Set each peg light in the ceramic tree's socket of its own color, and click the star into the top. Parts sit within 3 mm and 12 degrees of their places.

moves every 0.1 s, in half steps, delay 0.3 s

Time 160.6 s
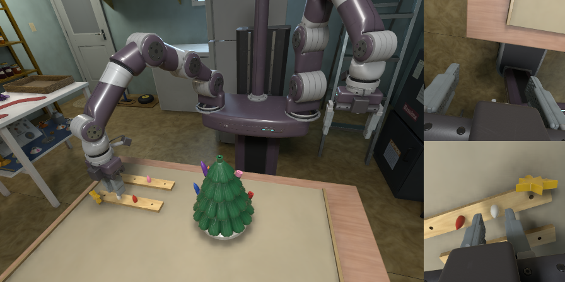C534 R415627372501600500408500540030e451529417 L590590383500600500405500530094e581496441

R503510503
R501504503
hold
R500498500498500499470
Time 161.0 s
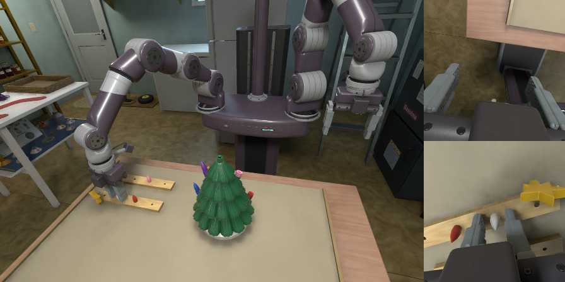C534 R415633372501600500408500540030e449533416 L590590383500600500405500530094e581496441

R502498501
R501498503500500500500
hold
hold
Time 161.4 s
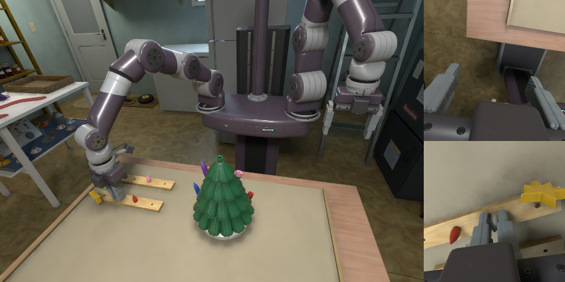C534 R415633372501600500408501540012e449533416 L590590383500600500405500530094e581496441

hold
R502496501
R502490501e500490500 L502490501e500492500
R502476501e500478500 L502476501e500478500
R501460503e500464500 L501462503e499464502
R501448503e501454503 L501452503e498458504
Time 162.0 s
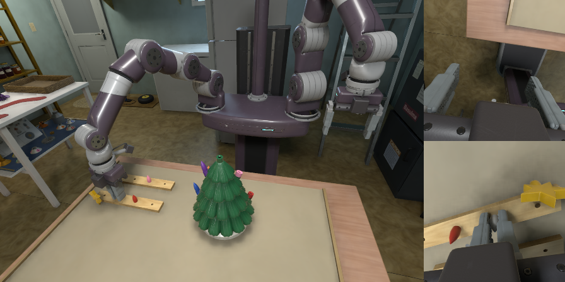C534 R415633372501600500408501540012e449532416 L590590383500600500405500530094e581495441

R501446503e501452503 L501446503e500456504
R502450501e502456501 L501450503e498456504
R502454501e500458500 L502456501e500458500
R502458501e500460500 L502460501e501458498
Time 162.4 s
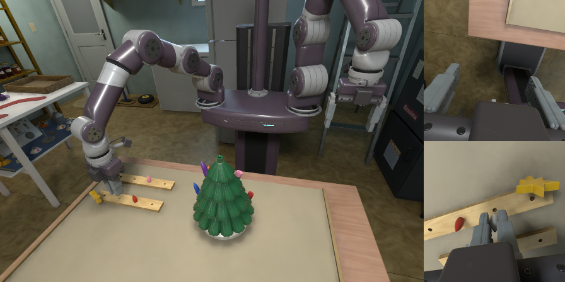C534 R415624372501600500408501540012e449523416 L590581383500600500405500530094e581487442

R501460503e498462499 L502460501e501458498
R501458503e500460500 L501458503e500458500
R501458503e500460500 L501458503e500458500
R502458501e498460499 L501460503e500458500
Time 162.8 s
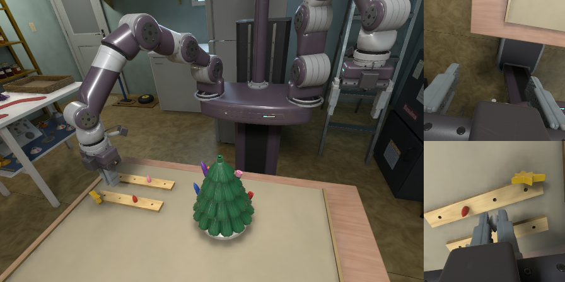C534 R415615372501600500408501540012e449514416 L590572383500600500405500530094e581478442

R502460501e499460497 L501462503e501458498
R502468501e497464497 L502468501e500458494
R499480502e497478497 L502482501e500472494
Le502490496
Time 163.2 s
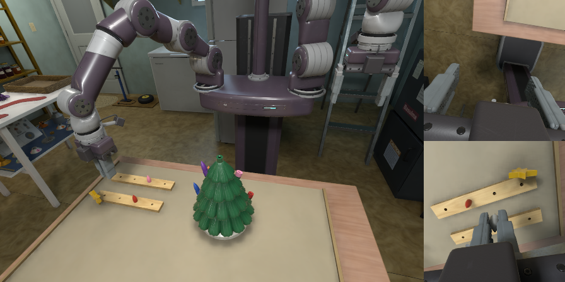C534 R415606372501600500408501540012e449506416 L590563383500600500405500530094e581469442

R501498503 L501498503
hold
hold
R504496502
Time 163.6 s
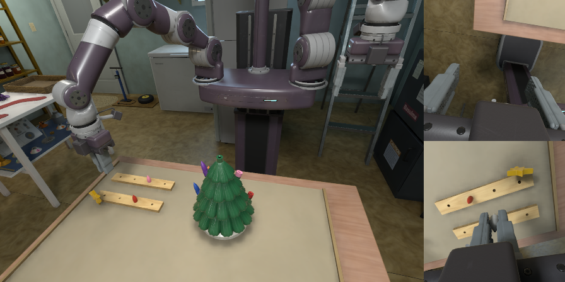C534 R415603372501600500408501540012e449503416 L590560383500600500405500530094e581466441

R513494501
R527490503497502501500
R553488507497504503500
R578488511496504505500
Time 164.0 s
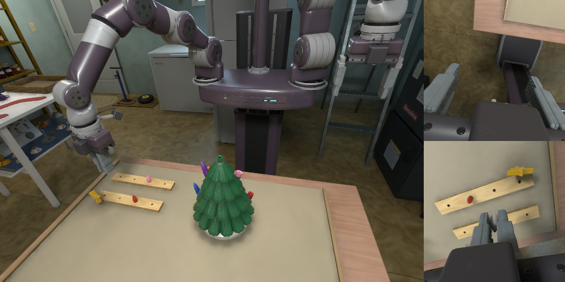C534 R415603372501600500408501540012e449503416 L590560383500600500405500530094e581466441

R595490516494504504500
R601490517491506505500
R603490520491508505500
R602488521491508505500
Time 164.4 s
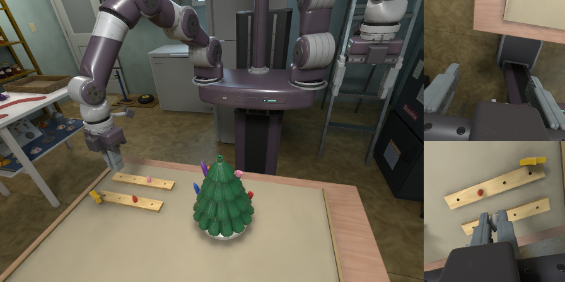C534 R425602373498600498409499542012e456496417 L590560383500600500405500530094e581466441

R600488525490508504500
R602488526489508506500
R599488527489508506500
R599488529489508506500
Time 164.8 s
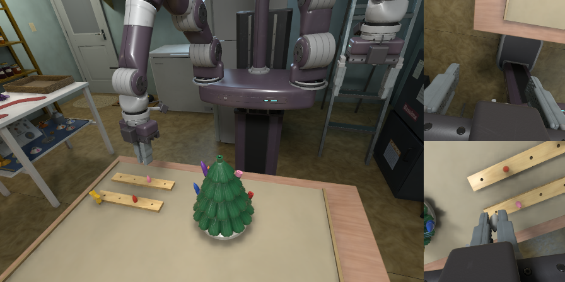C534 R449599377492599491412497547012e472485421 L590560383500600500405500530094e581466441

R599488529490508504500
R601488528490508504500
R601488523487508505500
R602490515487508505500
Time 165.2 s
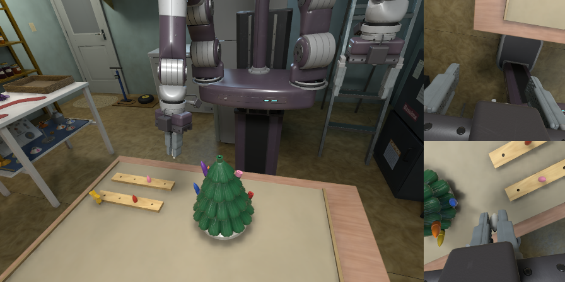C534 R470597382486598484415497553012e486480428 L590560383500600500405500530094e581466441

R602494504490508504500
R601498488490508502500
R594504464490508502500
R584510446490506502500
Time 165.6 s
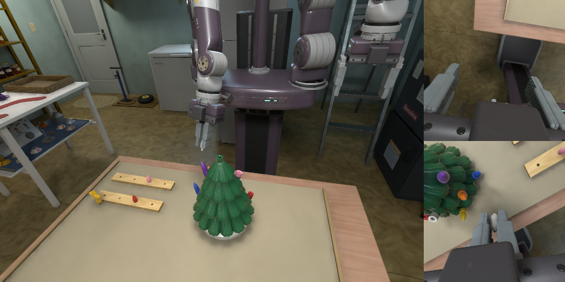C534 R489595385481596477418497557012e496480434 L590560383500600500405500530094e581466441

R563520440492504503500
R539526443493504501500
R515526459
R500522478496500500500
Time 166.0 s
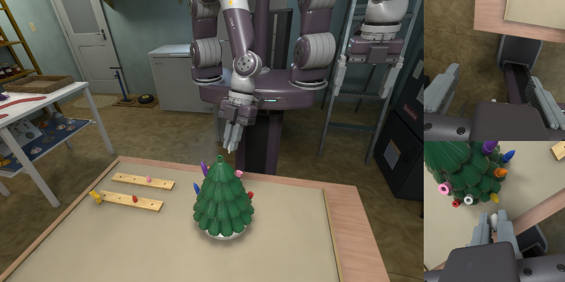C534 R510597377476593472422498562012e509487429 L590560383500600500405500530094e581466441

R495514491
hold
hold
hold
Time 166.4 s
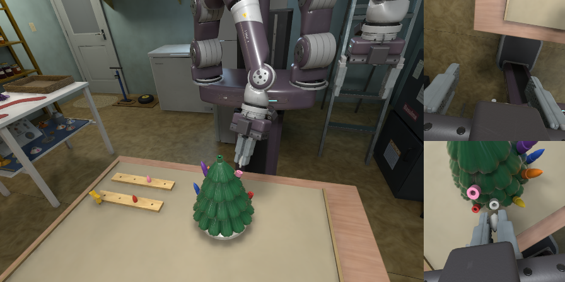C534 R513602370475592470422499563012e511492425 L590560383499600500405500530094e581466441

hold
hold
R496498500
hold
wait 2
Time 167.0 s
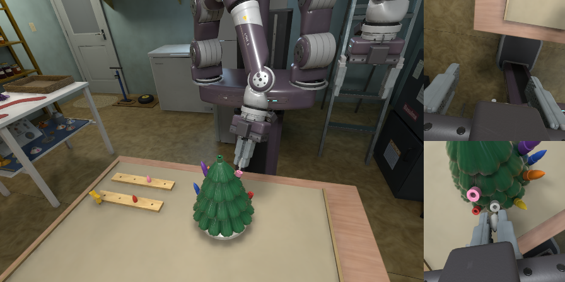C534 R513602370474592470422499563012e511493424 L590560383499600500405499530094e581466441

R499502502
R497506501
R496508500
R496508498
R496508498
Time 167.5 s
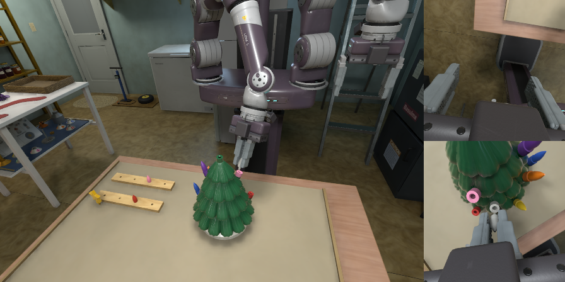C534 R513603369474592470422499563012e511493424 L590560383499600500405500530094e581466441

R496508498
R496508498
R496508498
R496508498
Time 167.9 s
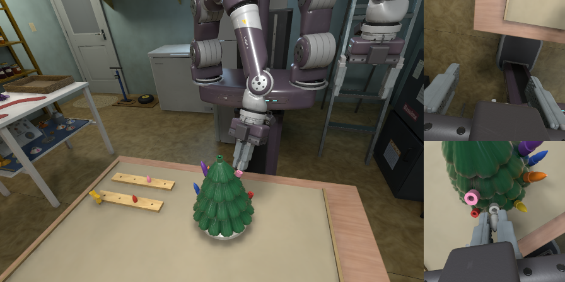C534 R512605369474592470422499563012e511495423 L590560383499600500405500530094e581466441

R496508498
R496508498
R496508498
R496510498
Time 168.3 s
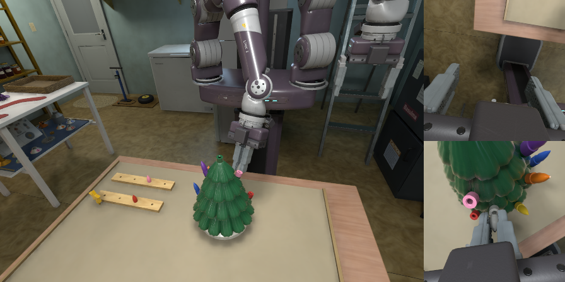C534 R512607368475592470422499563012e511496422 L590560383499600500405500530094e581466441

R496510498
R496506498
R497502501
hold
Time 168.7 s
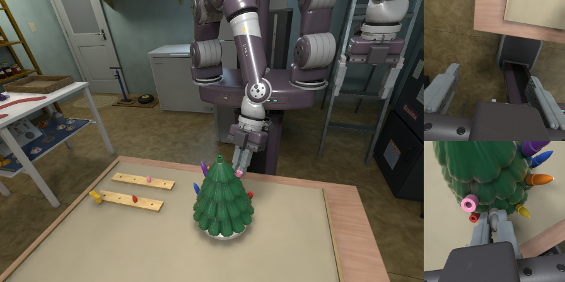C534 R511609368474592470422499563012e511497421 L590560383499600500405500530094e581466441

hold
R499500502500502500518
hold
hold
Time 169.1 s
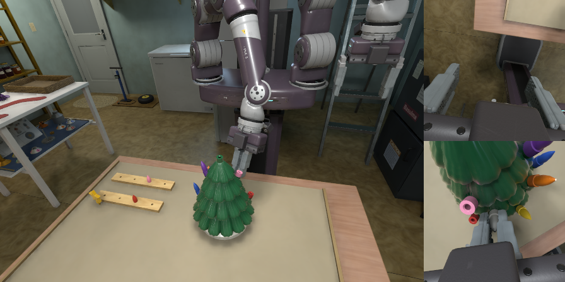C534 R511610367475592470422499563012e511498420 L590560383499600500405499530094e581466441

hold
R499494502
R503478508
R510460517
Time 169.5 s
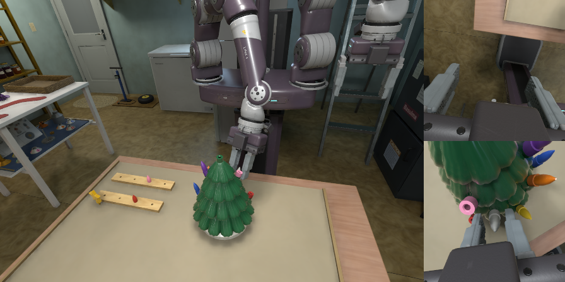C534 R511610367474592470423499564030e511498420 L590560383499600500405500530094e581466441

R512448529501500498500
R509448541
R497458559504502495500
R476476572507506494500
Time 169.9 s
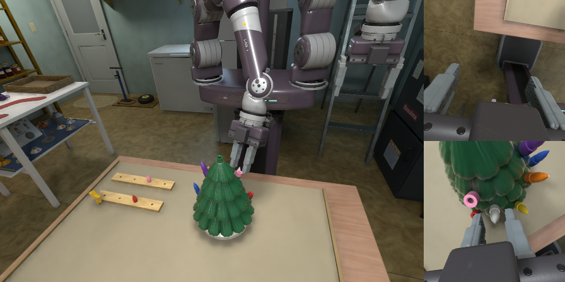C534 R512604369474592470423499564030e511495423 L590560383499600500405499530094e581466441

R448496567508506492500
R424510550508506492500
R407520530508508491500
R396524510508510491500
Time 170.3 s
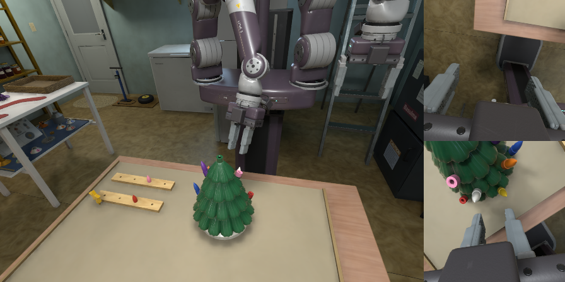C534 R509597383478594473424501566030e506485434 L590560383499600500405499530094e581466441

R394526494510510491500
R393526485511510489500
R393528481511508489500
R393528476510508491500
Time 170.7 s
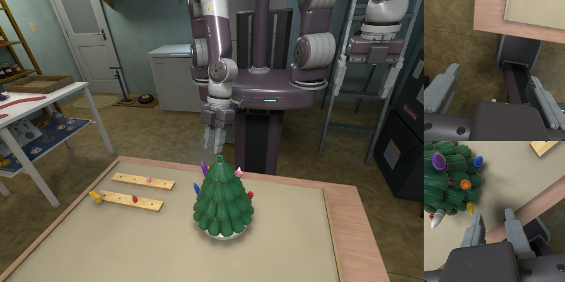C534 R491601387483596479428503570030e498484433 L590560383499600500405499530094e581466441

R396526473510510491500
R398526470510510491500
R398526468510508491500
R397526465509508493500
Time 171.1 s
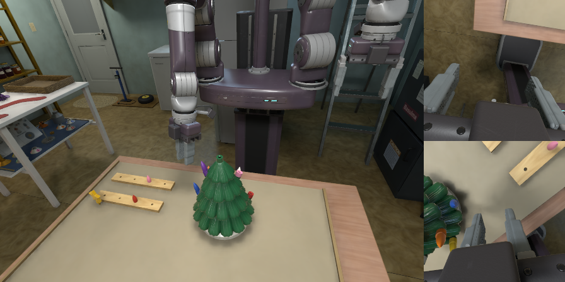C534 R466608382491599488434503575030e479487418 L590560383499600500405499530094e581466441

R398528463509508493500
R403530463509508495500
R414534468506506496500
R431536473503504497500
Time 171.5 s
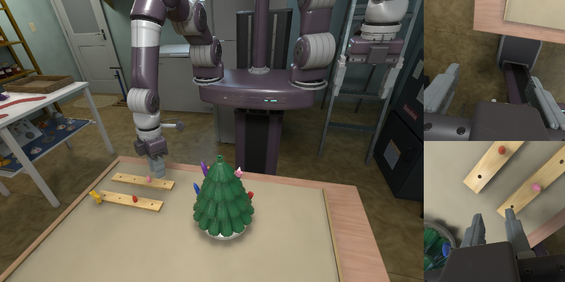C534 R448613376496600495438502579030e467495413 L590560383499600500405499530094e581466441

R458534482503502499500
R480528491502502501500
R493516497500502500500
hold
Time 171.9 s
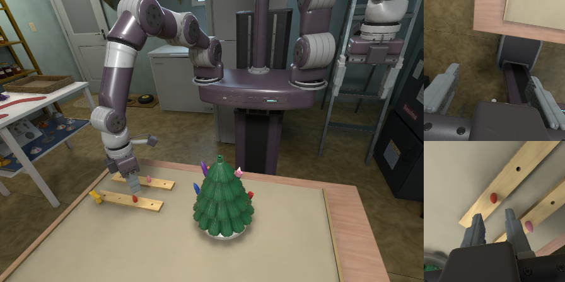C534 R431621370501600500441501581030e455508409 L590560383500600500405500530094e581466441

hold
hold
hold
hold
R504498502
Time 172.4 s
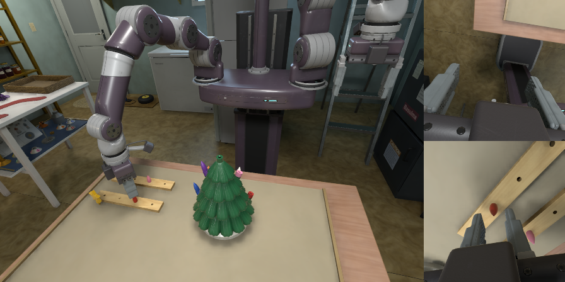C534 R429624369501600500442500582030e453513407 L590560383500600500405500530094e581466441

hold
hold
hold
R502512501
R502526501
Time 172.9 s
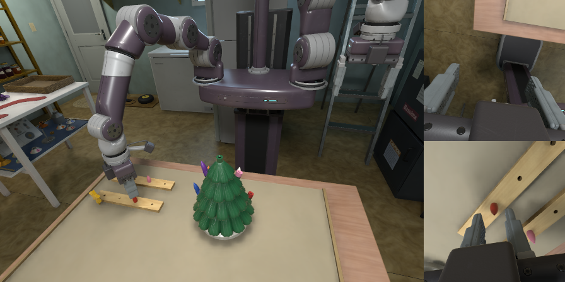C534 R430624369501600500442500582030e453513407 L590560383500600500405500530094e581466441

R501534503
R501532503
R501526503
R500516500
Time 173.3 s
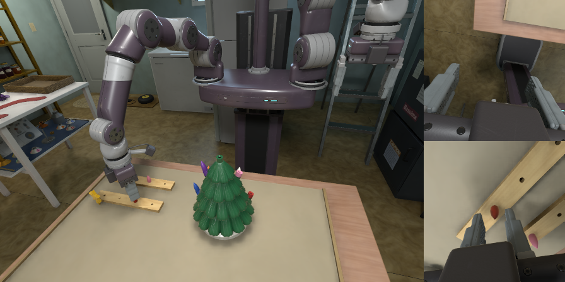C534 R430628369501600500442500582030e453515406 L590560383500600500405500530094e581466441

R501508503
hold
hold
R502498501500500500470
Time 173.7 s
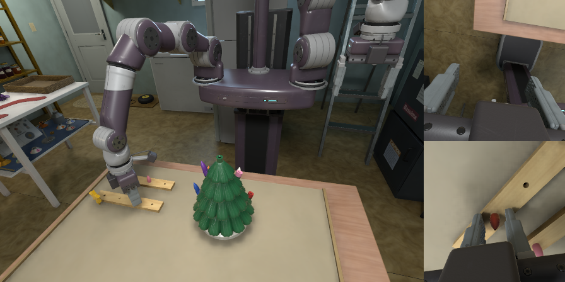C534 R430633369501600500442500582030e452520405 L590560383500600500405500530094e581466441

hold
hold
hold
hold
